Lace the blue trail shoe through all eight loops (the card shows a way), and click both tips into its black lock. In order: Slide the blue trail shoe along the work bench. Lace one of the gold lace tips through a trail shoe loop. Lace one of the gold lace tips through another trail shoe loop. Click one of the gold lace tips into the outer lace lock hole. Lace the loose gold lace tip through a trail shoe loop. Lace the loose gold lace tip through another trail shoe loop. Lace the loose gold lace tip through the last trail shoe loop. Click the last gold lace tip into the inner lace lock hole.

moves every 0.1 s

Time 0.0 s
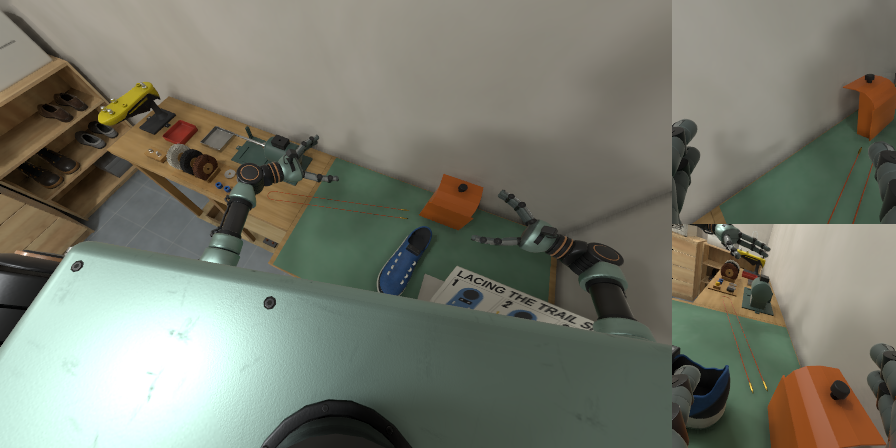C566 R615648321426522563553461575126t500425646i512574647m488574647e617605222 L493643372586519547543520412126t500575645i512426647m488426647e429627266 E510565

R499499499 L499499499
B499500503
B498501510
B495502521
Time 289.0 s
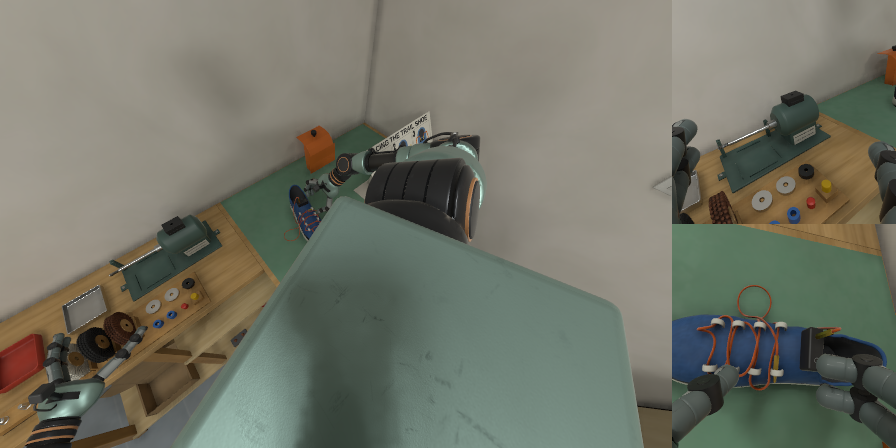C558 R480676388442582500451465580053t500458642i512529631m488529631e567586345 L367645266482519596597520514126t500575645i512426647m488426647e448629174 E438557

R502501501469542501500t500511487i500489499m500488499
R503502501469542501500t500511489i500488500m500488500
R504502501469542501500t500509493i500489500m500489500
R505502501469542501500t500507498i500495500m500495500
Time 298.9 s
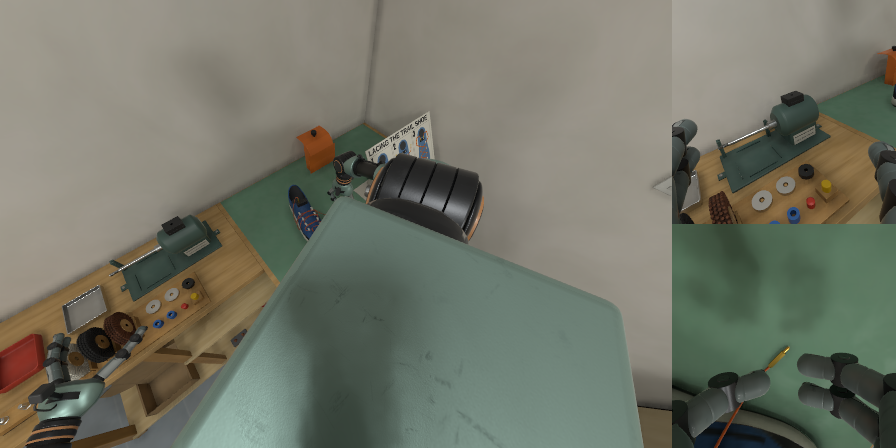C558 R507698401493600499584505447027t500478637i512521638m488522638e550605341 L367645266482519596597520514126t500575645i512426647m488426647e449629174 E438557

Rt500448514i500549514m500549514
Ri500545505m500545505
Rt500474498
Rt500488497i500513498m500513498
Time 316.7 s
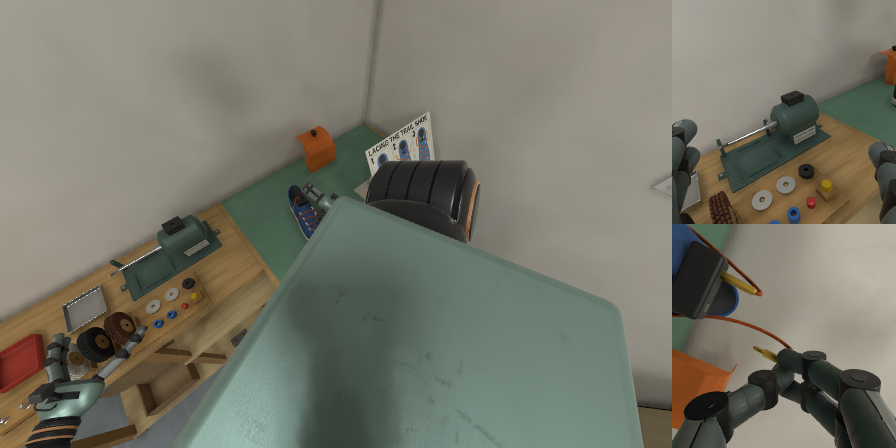C558 R475666397430495571466414461000t500499643i512503645m488501644e561618314 L367645266481519596597520515126t500575645i512426647m488426647e448629174 E438557

R496517493501497501500
R498516496500498500500
R499514498
R500509499
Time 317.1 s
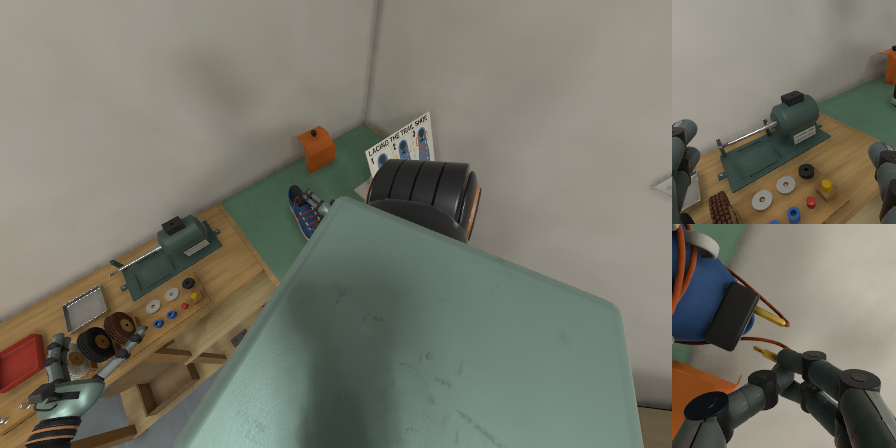C558 R474674395428494569468414459000t500499643i512503645m488501644e555622312 L367646266482519596597520515126t500575645i512426647m488426647e449629174 E438557

hold
R501500499
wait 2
R501500499
R500501499
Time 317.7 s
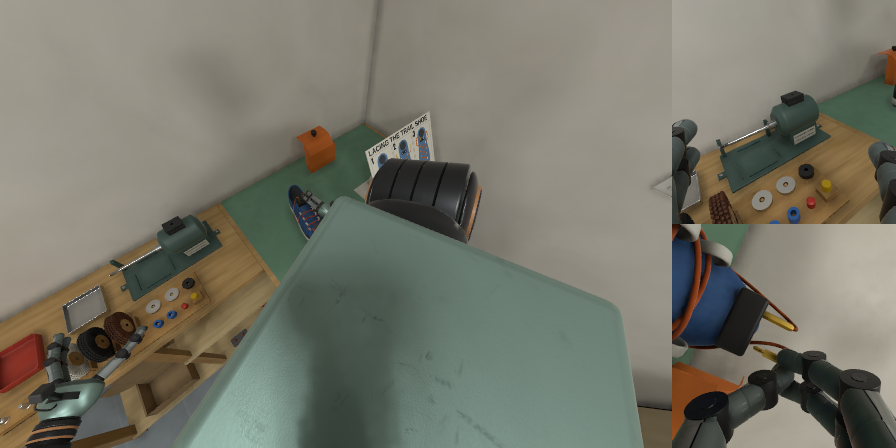C558 R474675395428494569468414459000t500499643i512503645m488501644e554622312 L367645266482519596597520514126t500575645i512426647m488426647e449629174 E438557

R500502499
R500502499
R501502499
R501503499i500479488
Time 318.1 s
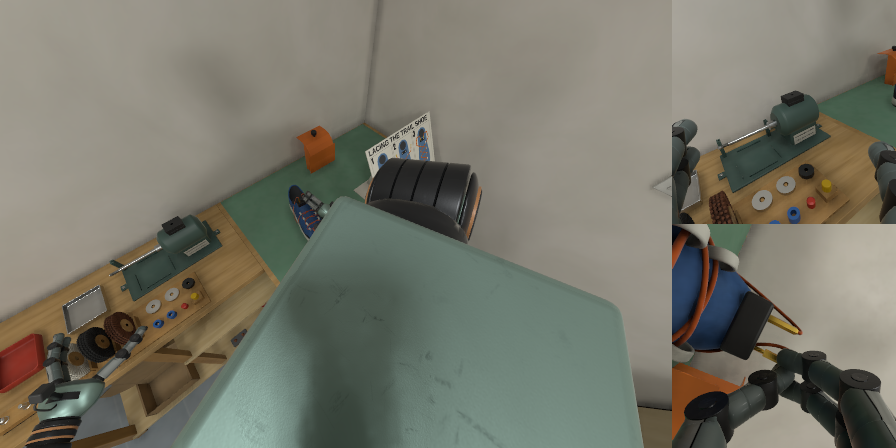C558 R474676395428494569468414459000t500499643i512503645m488501644e553623312 L367646266482519596597520514126t500575645i512426647m488426647e449629174 E438557

R501504499
R501504500
R501504500
hold
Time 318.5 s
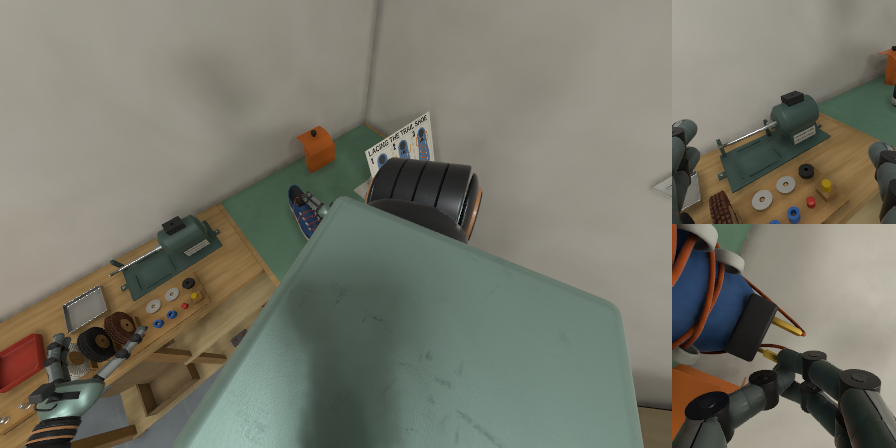C558 R474677395428494569469414459000t500500643i512503645m488501644e551623313 L367646266482519596597520515126t500575645i512426647m488426647e448629174 E438557

hold
R502502499
hold
R502504499499500500500
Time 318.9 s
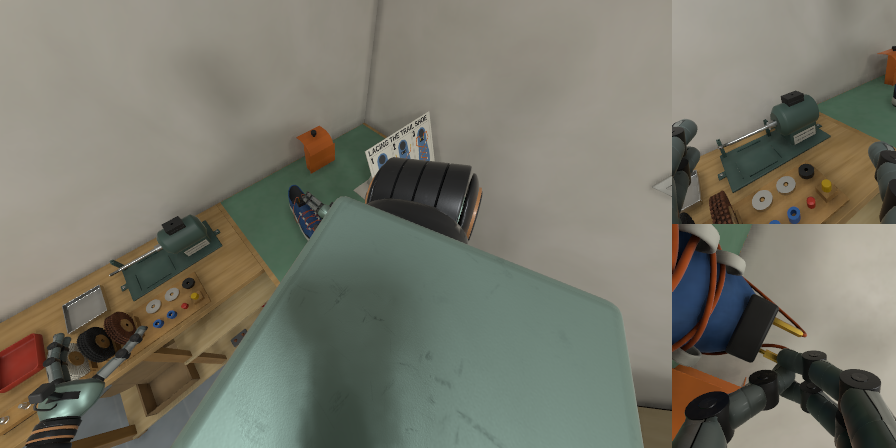C558 R474677395428494569469414459000t500500643i512503645m488501644e551623313 L366646266482519596597520515126t500575645i512426647m488426647e448629174 E438557

R502506499
R502508499498500501500
R502509500
R502507500498500500500
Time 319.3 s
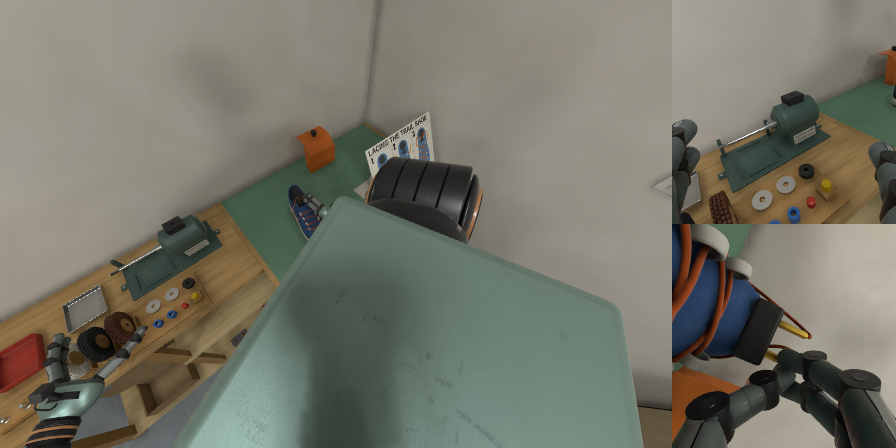C558 R474678396428493569470413460000t500500642i512503645m488501644e548624313 L366646266482519596597520515126t500575645i512426647m488426647e448629174 E438557

hold
hold
R503503499
R503501499
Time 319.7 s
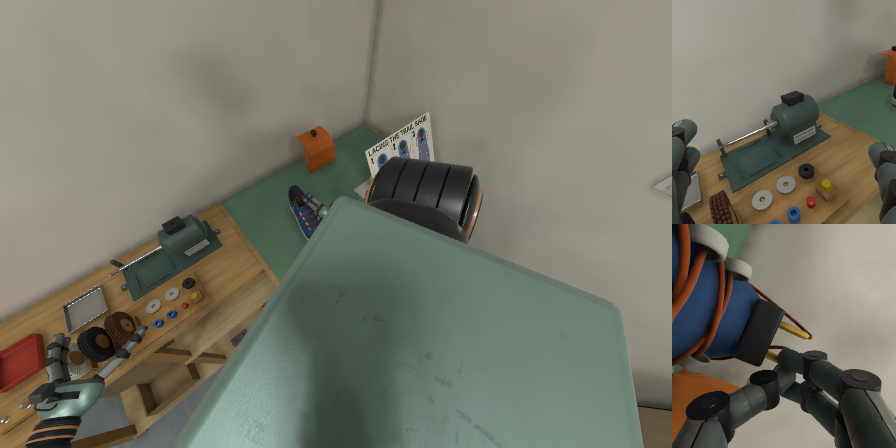C558 R474678396428493569471413460000t500500642i512503645m488501644e549624313 L366646266482519596597520515126t500575645i512426647m488426647e448629174 E438557

R502499499
R502497499
Rm500481489
hold
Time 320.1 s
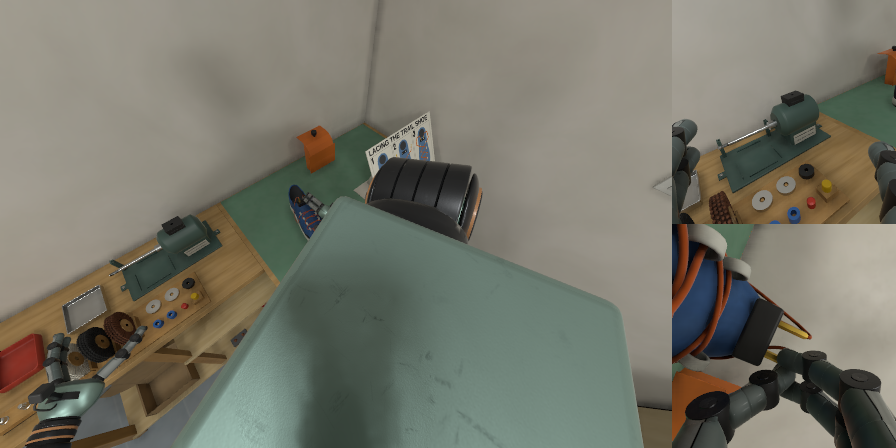C558 R474678395428495569470413461000t500500643i512503645m488500644e551623312 L367645266482519596597520514126t500575645i512426647m488426647e449629174 E438557

hold
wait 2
Rt500520486i500482490m500485491
R501498499t500505495i500495496m500498497
R502498499t500486501i500511500m500514501
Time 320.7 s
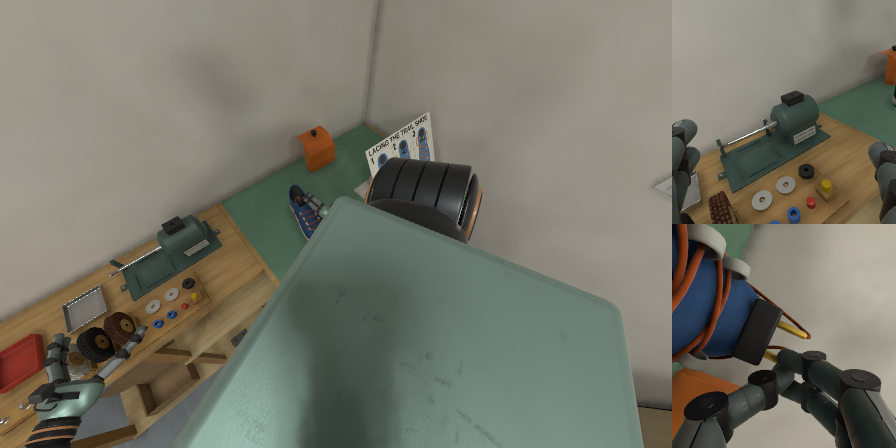C558 R474678395428494569470413461000t500498642i512503645m488502644e551623312 L367645266482519596597520514126t500575645i512426647m488426647e449629174 E438557

Rt500480503i500517502m500519502
Ri500519503
Ri500512502
Ri500504500
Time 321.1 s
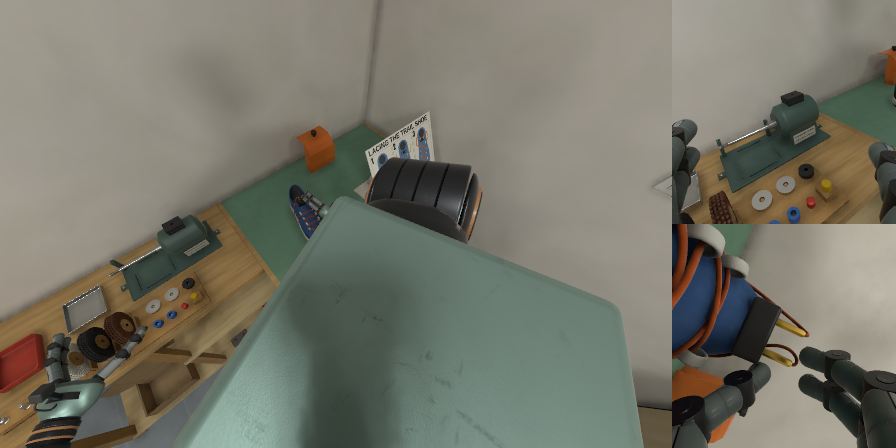C558 R475678395428494569470413461022t500481645i512521647m488519646e551623312 L367645266482519596597520514126t500575645i512426647m488426647e448629174 E438557

Rt500497501
R503499497t500497500
R508498493
R514496490499501499500t500498500
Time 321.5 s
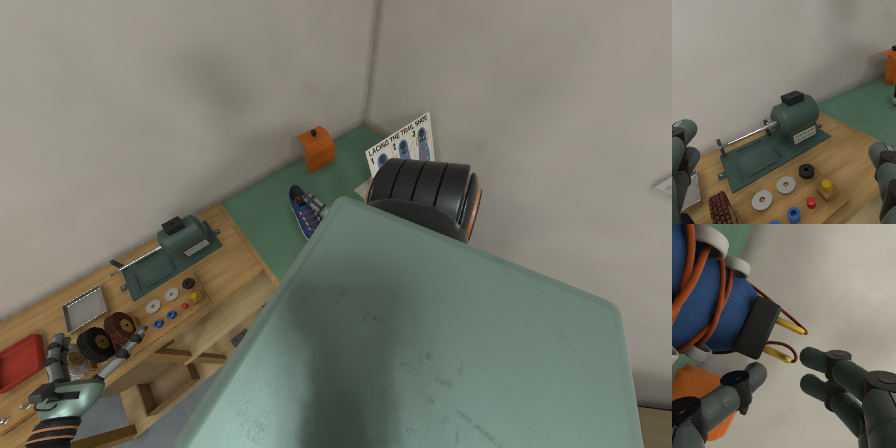C558 R477678394428495569470413461025t500478645i512520646m488520646e553623312 L367646266482519596597520514126t500575645i512426647m488426647e449629174 E438557

R520492488496502497500t500501500
R520485487492502494500t500501500
R515477486488500493500
R509471484486499494500
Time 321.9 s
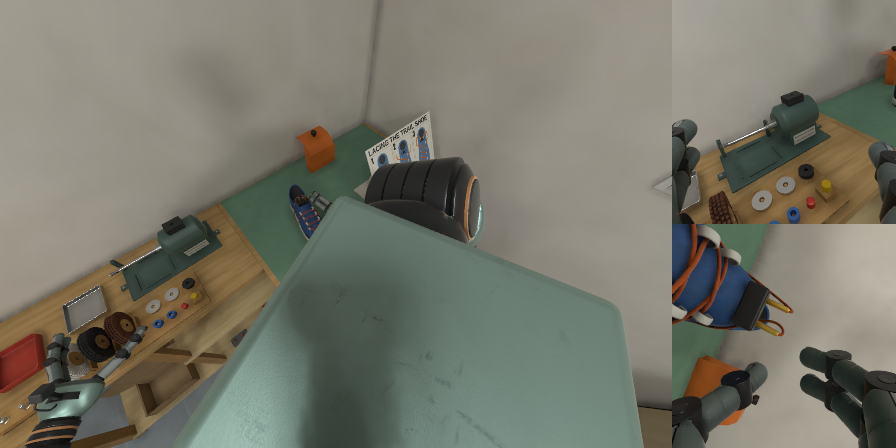C558 R483671389429510570462411473024t500479645i512520646m488520646e569614311 L367645266482519596597520514126t500575645i512426647m488426647e448629174 E438557

R506468484485499498500
R504469485485500500500
R502474483483500499500
R501483479480500496500
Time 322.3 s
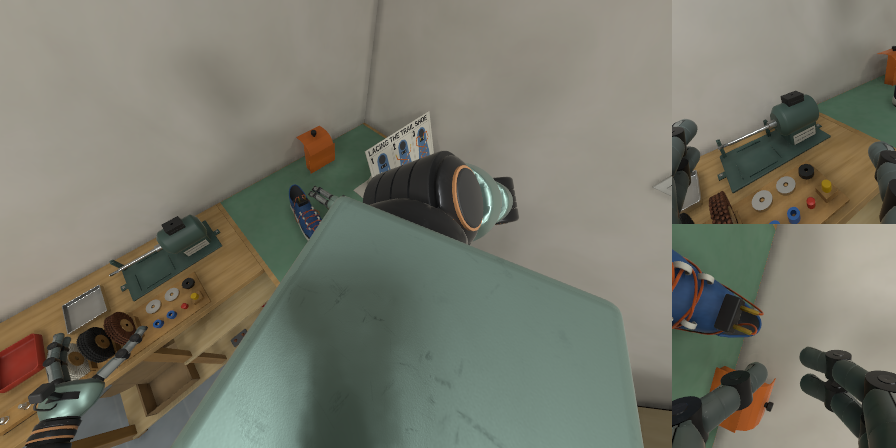C558 R484661382429527565460409494024t500479645i512520646m488520646e582595322 L366645266482519596597520514126t500575645i512426647m488426647e448629174 E438557

R502493478479501493500
R504501479479503490500
R511509485480507486500
R518514491482509482500
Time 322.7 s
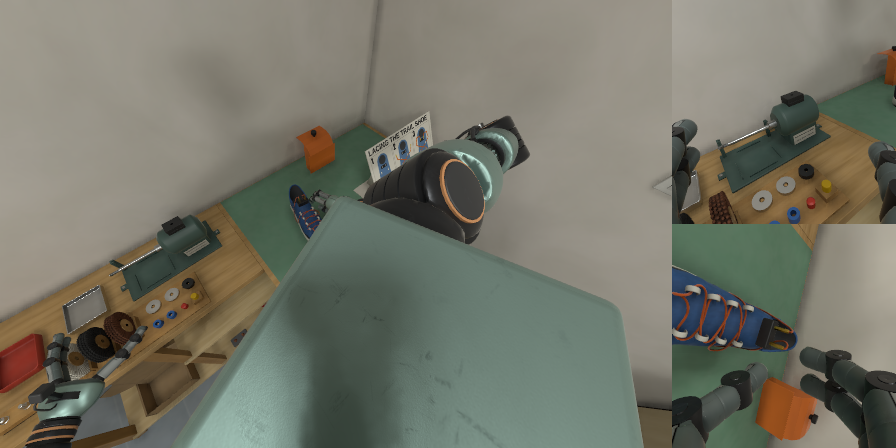C558 R487663374439556557446419523024t500479645i512520646m488520646e580576340 L366645266481519596597520515126t500575645i512426647m488426647e448629174 E438557

R516512495488508486500
R508505498495504493500
hold
R502498499
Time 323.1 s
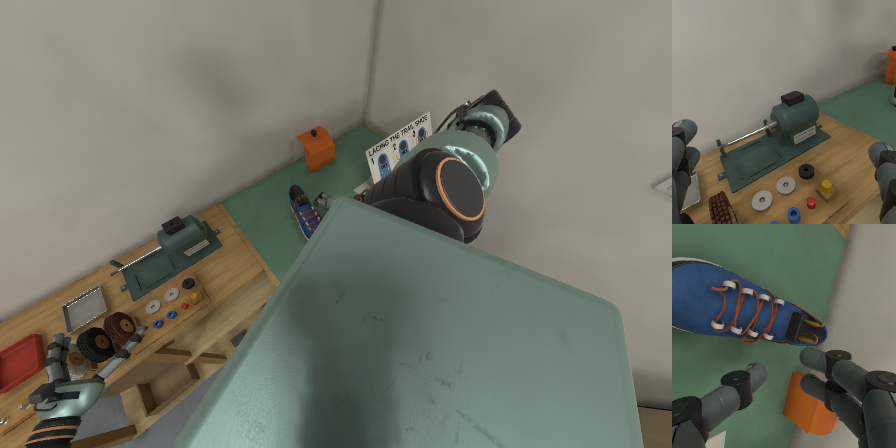C558 R491666373448565555440426531024t500479645i512520646m488520646e574568348 L367645266482519596597520514126t500575645i512426647m488426647e449629174 E438557

hold
hold
R500499500
hold
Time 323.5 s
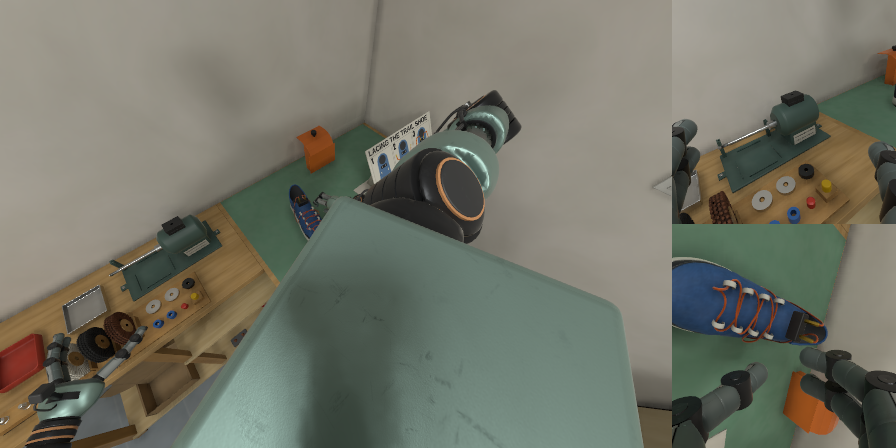C558 R491666374448565555440426531024t500479645i512520646m488520646e574568348 L367646266482519596597520514126t500575645i512426647m488426647e448629174 E438557

hold
hold
hold
hold
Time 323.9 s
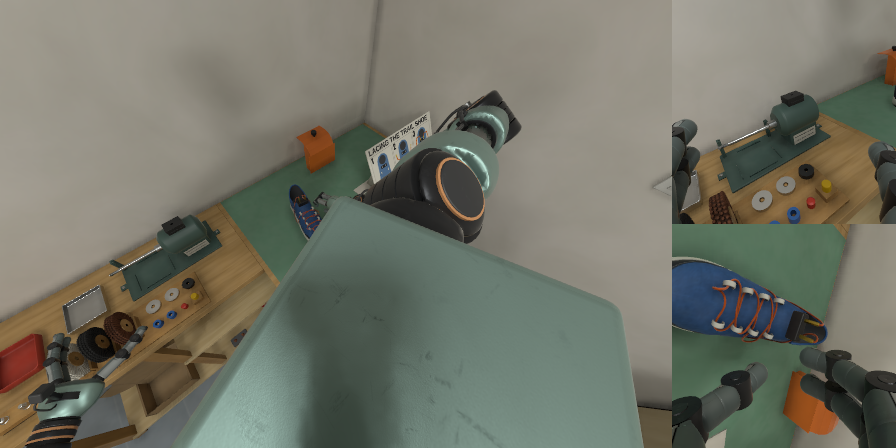C558 R491666374448565555440426531024t500479645i512520646m488520646e574568348 L367645266482519596597520514126t500575645i512426647m488426647e448629174 E438557

hold
hold
hold
hold
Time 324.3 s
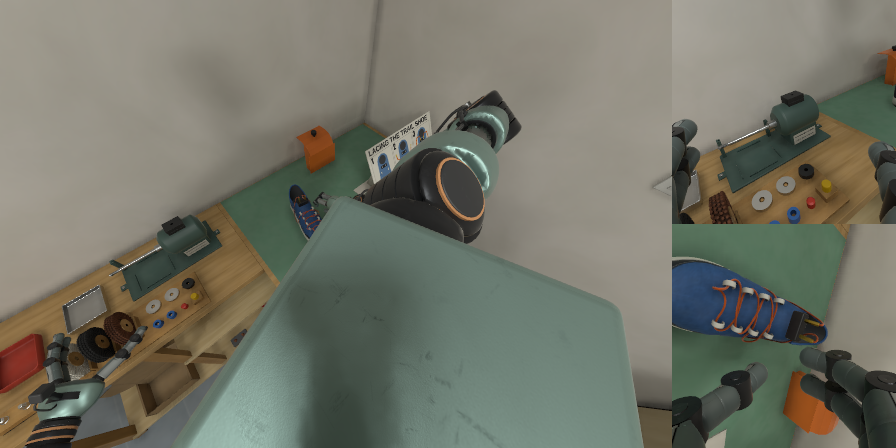C558 R491666374448565555440426531024t500479645i512520646m488520646e574568348 L367646266482519596597520514126t500575645i512426647m488426647e448629174 E438557

done
